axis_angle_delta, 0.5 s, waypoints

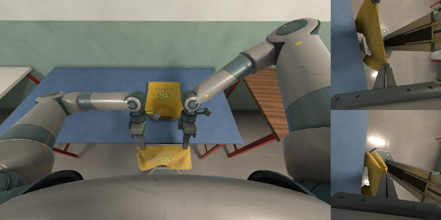R 288 -102 141, -46 0 -89, -89 -1 46, 2. L 286 116 141, -46 -1 -89, -89 -1 46, 4. Base. Head 0 56. Camera 127 0 720, 56 0 -83, 0 -100 0

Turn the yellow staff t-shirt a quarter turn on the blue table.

right position: 4.2 0.0 -2.0; rotation: -0.54 -0.30 -0.79 0.1; gripper: 0.0
left position: 4.2 0.0 -2.0; rotation: 0.06 0.60 -0.80 0.3; gripper: 0.1
base: 0.0 0.0 0.0
head: 0.1 0.0
